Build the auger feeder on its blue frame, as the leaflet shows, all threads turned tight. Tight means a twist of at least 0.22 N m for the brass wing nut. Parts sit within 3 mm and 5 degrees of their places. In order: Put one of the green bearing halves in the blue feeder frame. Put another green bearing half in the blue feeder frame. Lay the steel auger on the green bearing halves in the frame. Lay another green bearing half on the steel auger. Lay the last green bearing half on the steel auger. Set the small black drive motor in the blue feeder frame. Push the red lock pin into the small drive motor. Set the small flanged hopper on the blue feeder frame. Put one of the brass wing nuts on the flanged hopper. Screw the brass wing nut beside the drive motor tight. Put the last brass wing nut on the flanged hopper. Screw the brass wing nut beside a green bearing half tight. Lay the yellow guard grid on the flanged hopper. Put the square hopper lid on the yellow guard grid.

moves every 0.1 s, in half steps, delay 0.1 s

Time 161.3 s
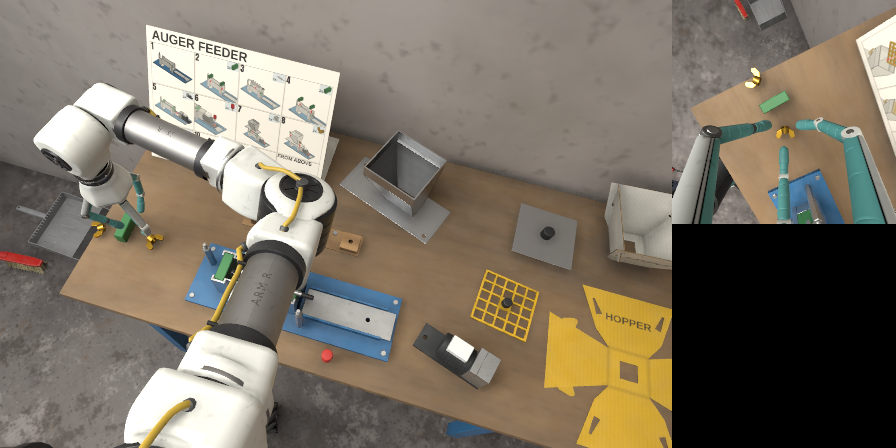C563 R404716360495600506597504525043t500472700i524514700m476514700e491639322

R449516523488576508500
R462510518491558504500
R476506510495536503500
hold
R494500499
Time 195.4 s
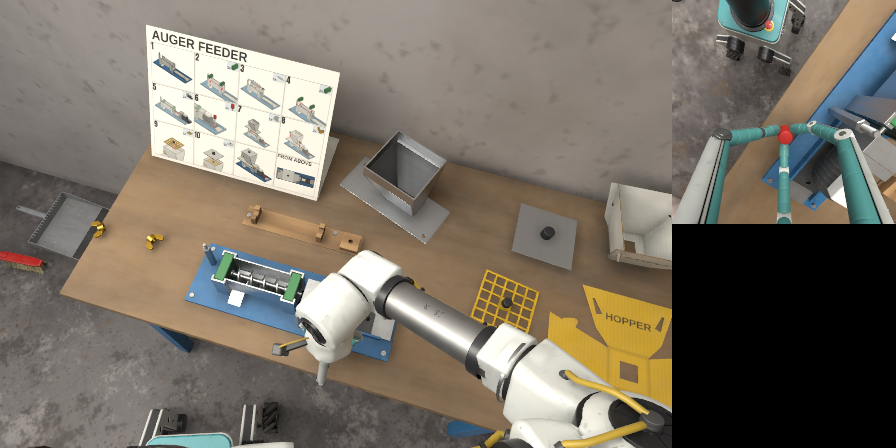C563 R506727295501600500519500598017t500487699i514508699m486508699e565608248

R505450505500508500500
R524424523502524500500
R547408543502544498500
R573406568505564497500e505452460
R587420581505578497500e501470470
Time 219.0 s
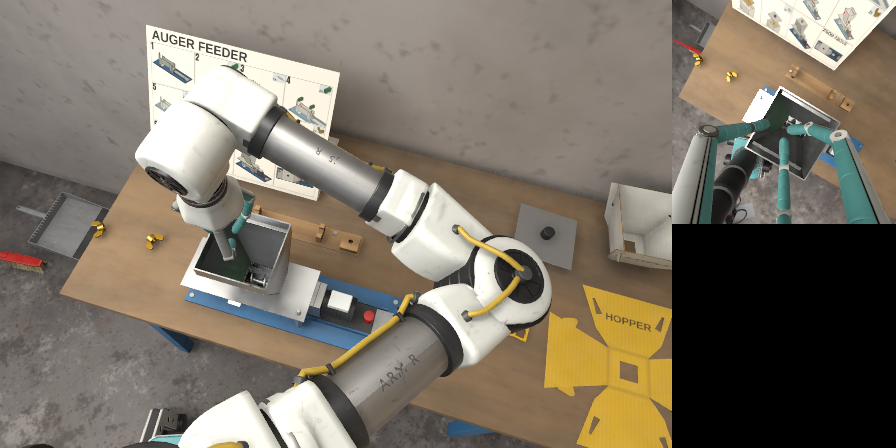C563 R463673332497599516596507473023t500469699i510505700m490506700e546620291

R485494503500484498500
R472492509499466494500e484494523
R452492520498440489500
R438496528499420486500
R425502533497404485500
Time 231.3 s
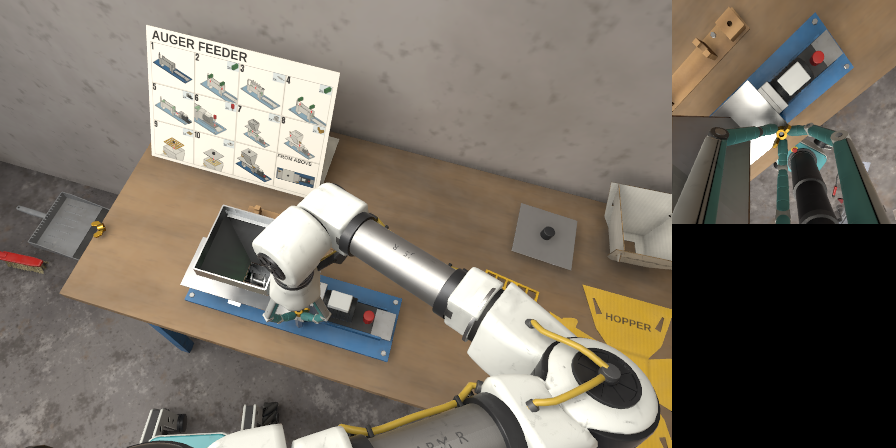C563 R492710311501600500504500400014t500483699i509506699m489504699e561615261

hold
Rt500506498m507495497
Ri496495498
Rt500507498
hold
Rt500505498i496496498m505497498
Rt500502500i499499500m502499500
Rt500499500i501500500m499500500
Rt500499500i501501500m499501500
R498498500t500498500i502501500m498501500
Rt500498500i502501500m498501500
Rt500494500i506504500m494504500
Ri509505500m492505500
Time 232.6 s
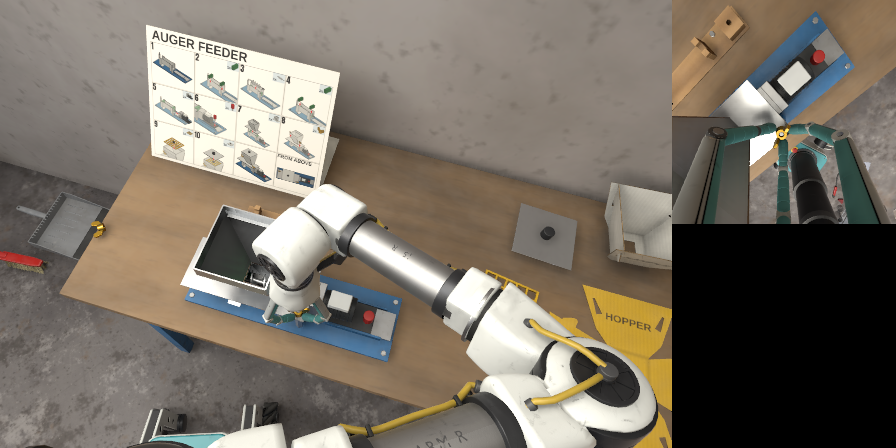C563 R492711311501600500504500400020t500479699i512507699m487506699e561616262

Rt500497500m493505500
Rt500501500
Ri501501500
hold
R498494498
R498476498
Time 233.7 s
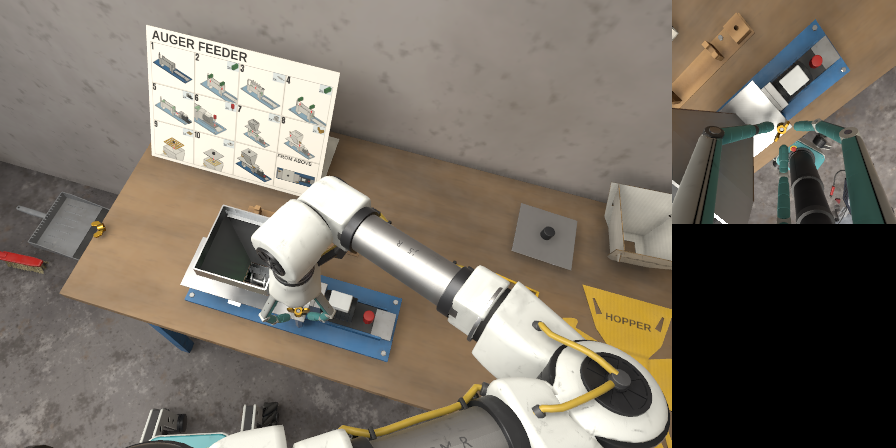C563 R492704310500600501508501400036t500476699i521512699m479512699e562613260

R524494488509420508500
R526496488511416508500
R527498487511414508500
R526498488513416506500
R523498488511426506500
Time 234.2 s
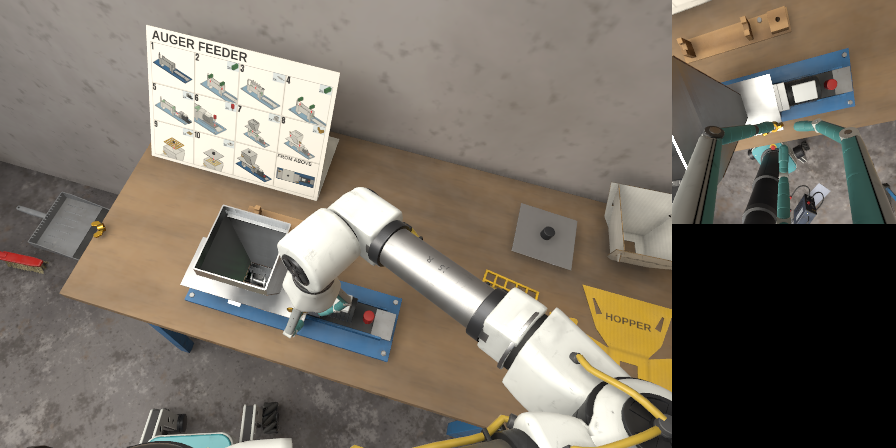C563 R496703309494600504555507417036t500476699i521512699m479512699e565605250

R518498491511440504500
R509498494508460503500
hold
hold
hold
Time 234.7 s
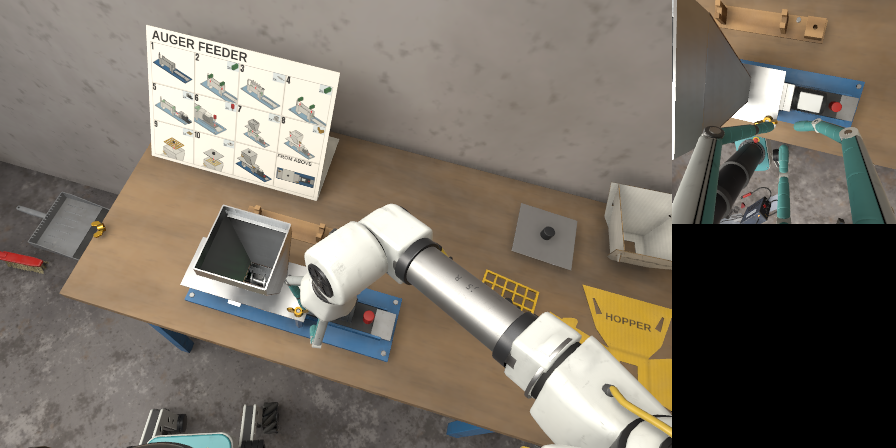C563 R500703308489599507581514444036t500476699i521512699m479512699e566600243

hold
hold
R502498488t500494500i506503500m495503500
R510500479500500498500t500488500i510506500m490506500
R516500466t500484500i514508500m487508500e501476462
R522500459t500483500i515509500m486509500
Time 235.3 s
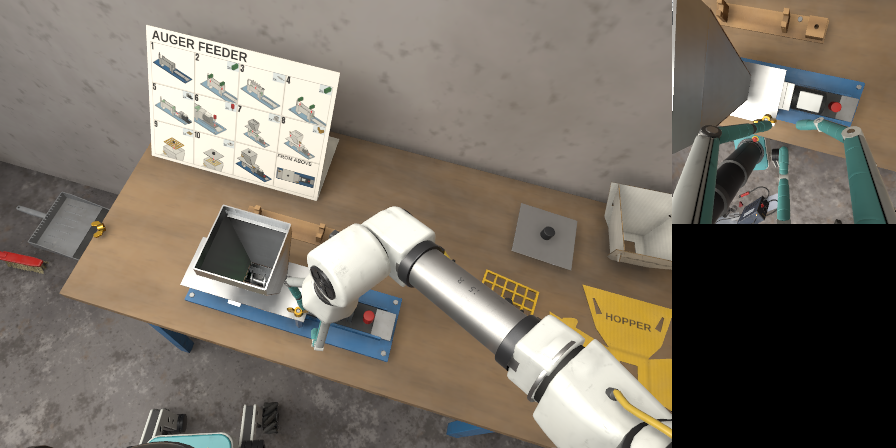C563 R501703307489599507582514444048t500469699i526515700m474515700e566598241

R524502460t500483500i515509500m485509500
R522502459t500484500i515509500m485509500
R519504463t500484500i515509500m485509500
R516506468t500484500i515509500m485508500
R513508474t500483500i515508500m485508500
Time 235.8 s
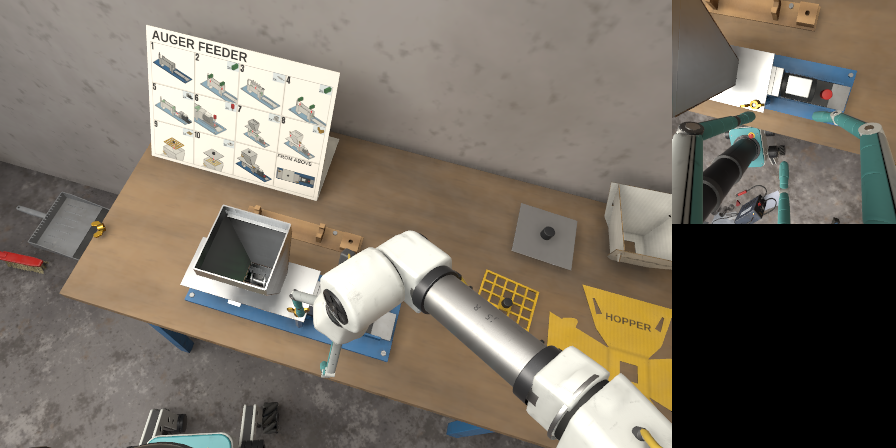C563 R505704299489599508582513444104t500441699i550529700m450529700e565593233

R509508481t500486500i512507500m487507500
R504510489
R501512492
R499518496
R496522497
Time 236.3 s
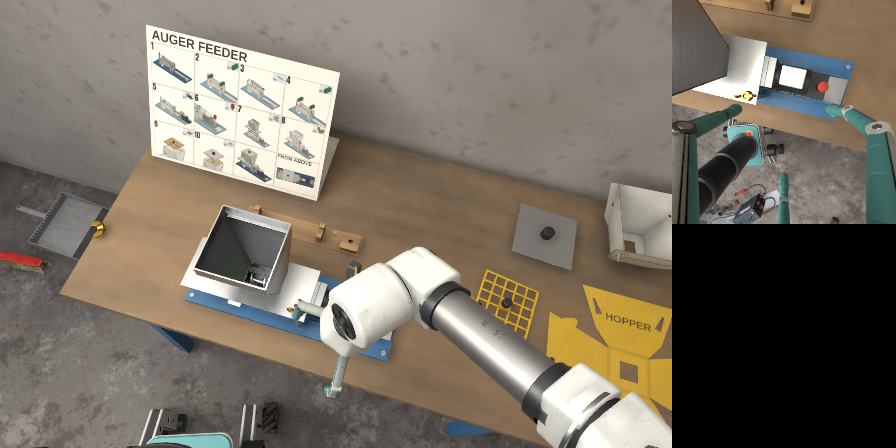C563 R507706296489599508582513444143t500422699i567539700m432539700e565591231

R488522500
R479518504
R471512517
R468506529
R480502543
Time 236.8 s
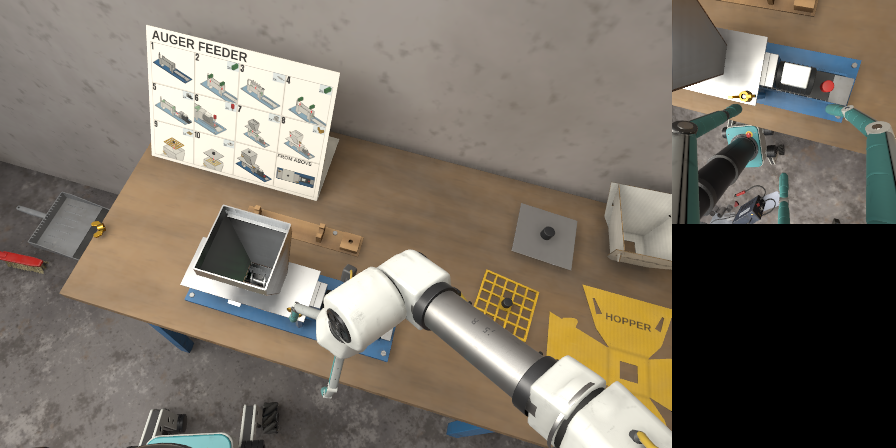C563 R505710296489599508582513444143t500422699i567539700m432539700e565594234

R500500547
R521498542
R539498531t500497500
R549498511
R551498489
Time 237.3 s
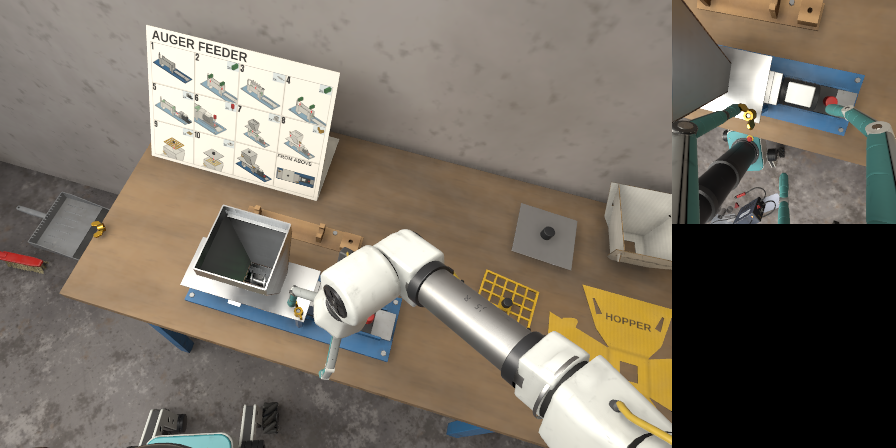C563 R506710304489599507582513445144t500421699i567539700m432539700e566598239

R539498466
R523498451t500504501
R500498445t500505501
R479498447t500506501
R460498462t500506501
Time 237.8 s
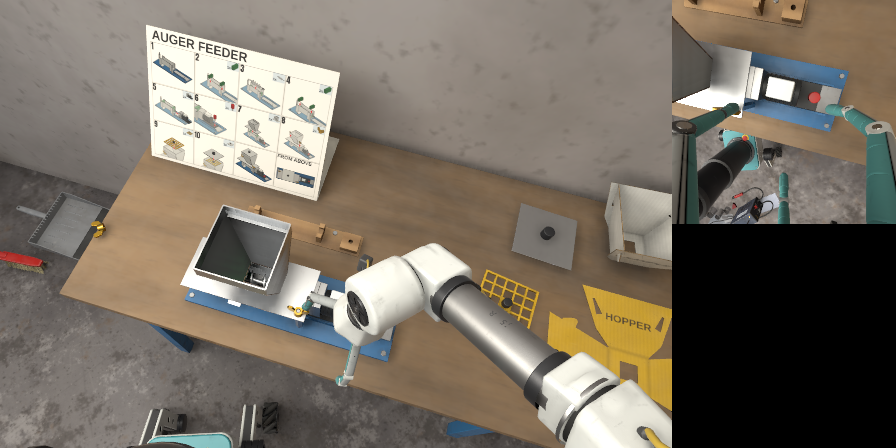C563 R512711300489599508582513444146t500418699i567539700m432539700e565592233

R447498480t500504500
R446498505
R453498526t500498500
R472498542t500495500
R491498549t500494499
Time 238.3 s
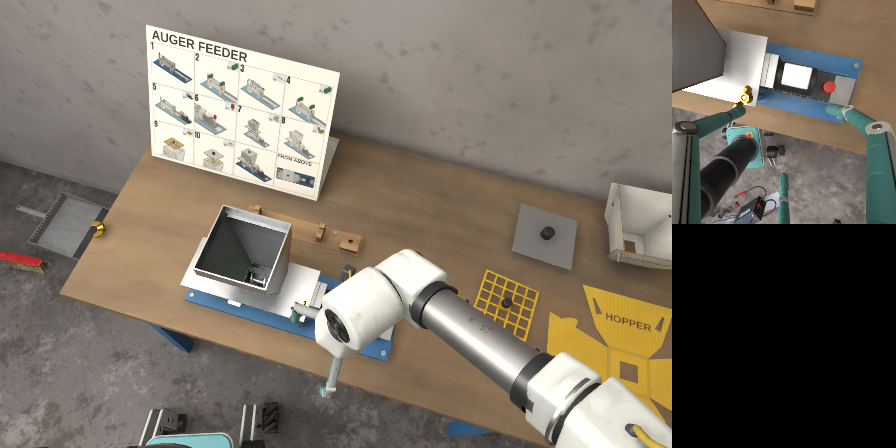C563 R505711297489599508582513444139t500428700i567539700m432539700e566594236

R514498545t500493499
R534498537t500493499
R548498517t500495499
R552498495
R544498471e498468453
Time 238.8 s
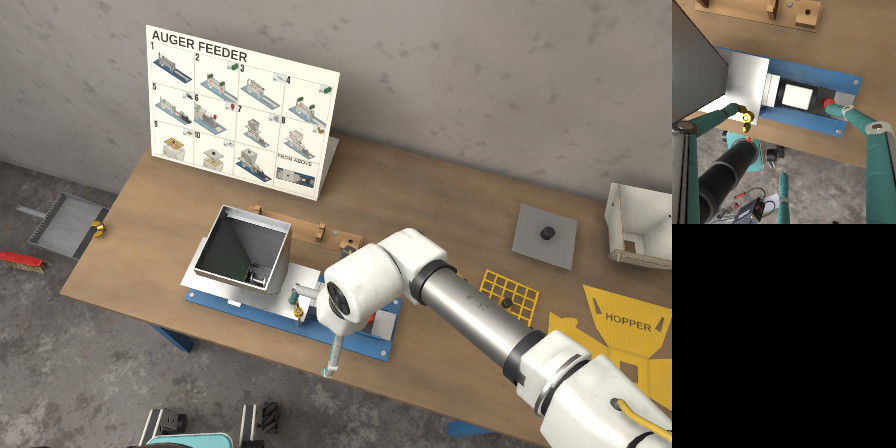C563 R507711305489599507582513445146t500418699i567539700m432539700e566598239

R529498454t500504501
R508498446t500506501
R485498447t500507501
R465500457t500508501
R450500475
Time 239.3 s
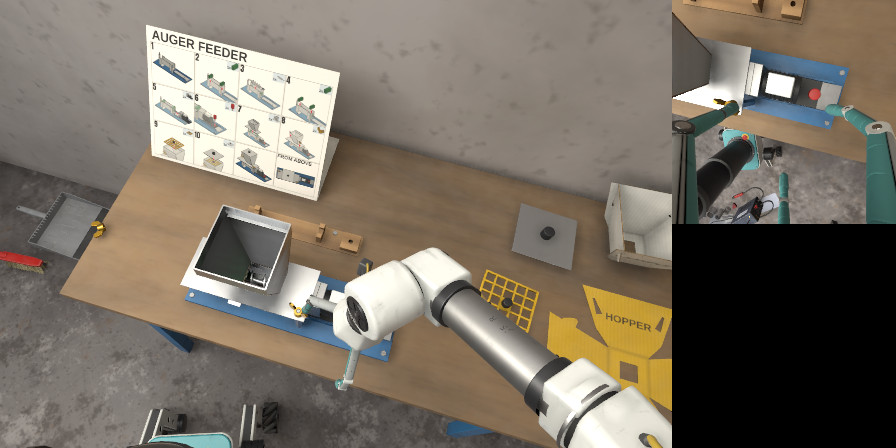C563 R512711299489599508582513444145t500419699i567539700m432539700e565592232

R445500498
R450498519
R469498537t500497500
R484498546t500495500
R495498538t500494500
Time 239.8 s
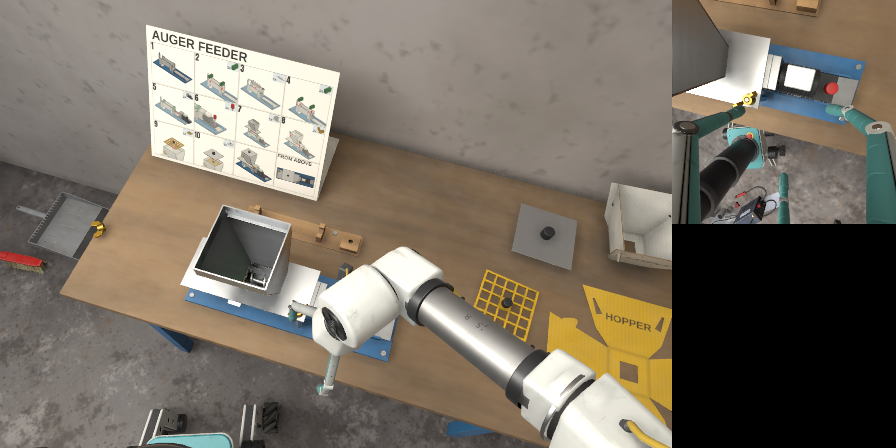C563 R504711298489599508582513444140t500427700i567539700m432539700e566596237

Rt500494500
Rt500495499
hold
Rt500498499
hold
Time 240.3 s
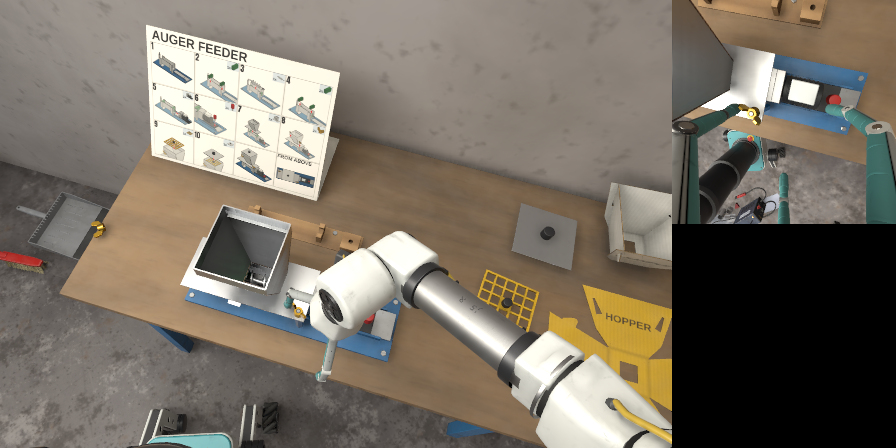C563 R503711303489599508582513445145t500420699i567539700m432539700e566599240

Rt500501500
hold
R506498503t500502500
R521498510
R534498512
R546498504t500503501
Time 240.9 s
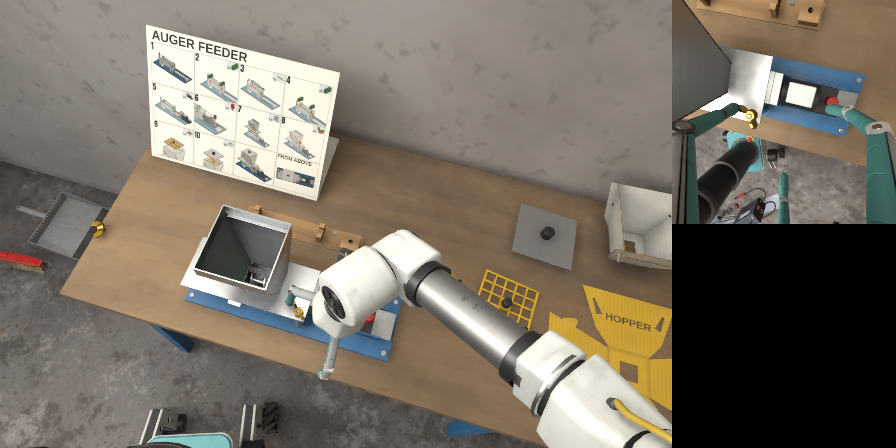C563 R505711304489599508582513445145t500419699i567539700m432539700e566599240

R547498488t500504501
R540498469t500505501
R523498453t500506501
R500500445
R477500449t500506501
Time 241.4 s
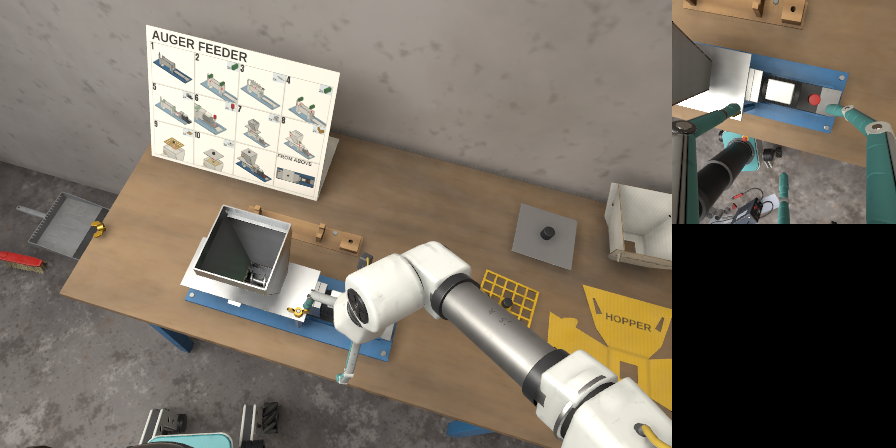C563 R513711301489599508582513444144t500421699i567539700m432539700e565594234

R458498462
R448498483
R444498504t500499500
R455498526t500497500
R470498543t500495500
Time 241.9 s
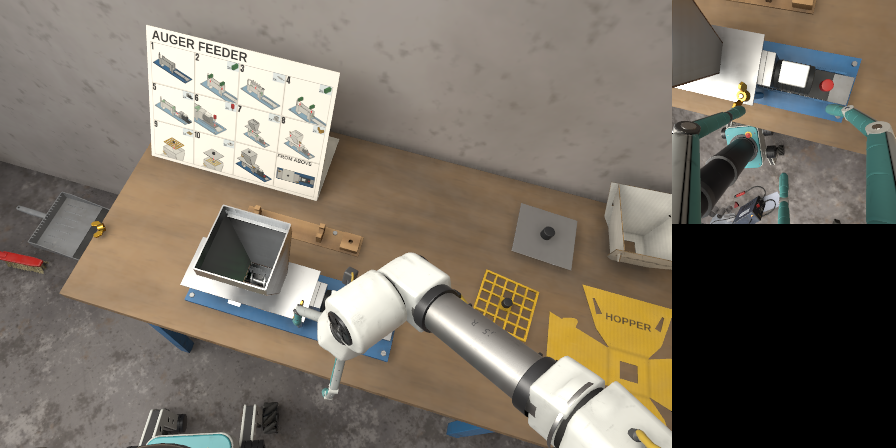C563 R506711296489599508582513444139t500428700i567539700m432539700e565593234

R491498549t500494499
R514498549t500493499
R532498536t500494499
R547498519t500495499
R549498497t500498499
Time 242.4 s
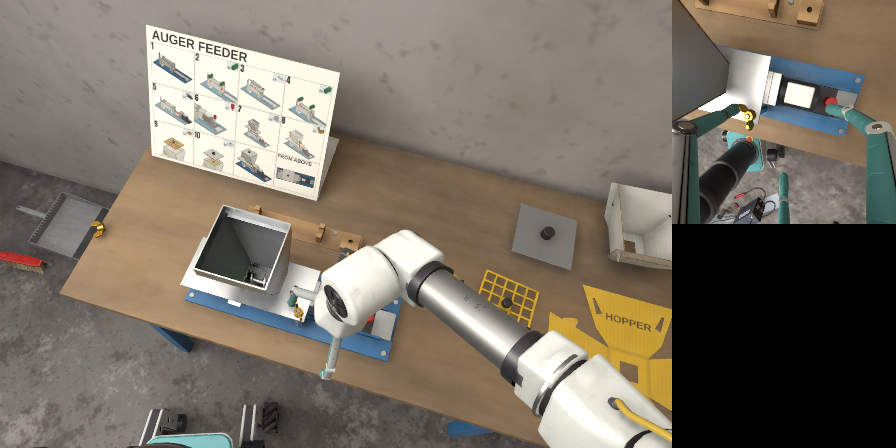C563 R506711304489599507582513445145t500419699i567539700m432539700e566598240

R545498474
R528498456t500503501
R510498447t500506501e496472457
R487500447t500508502e497480469
R465500457t500508502e498498487
